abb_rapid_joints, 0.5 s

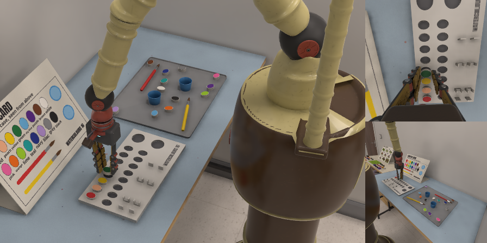R joints -13 39 41 81 0 19 114, 568 125 55, 0 0 -100, -98 18 0, 30. Torso joints 385. Base. Camera 64 1256 1284, 17 -74 -65, -97 -23 1
MoveAbsJ [-13.0,38.7,40.7,80.9,-0.3,19.1,113.9], vmax, fine, tool0;
g_MoveTo 30.1;
Set_torso [384.8];
Set_base [0.0,0.0,0.0];

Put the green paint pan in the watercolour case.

MoveAbsJ [-12.8,38.7,40.8,80.9,-0.2,19.0,113.7], vmax, fine, tool0;
g_MoveTo 26.2;
Set_base [0.1,-0.2,0.0];
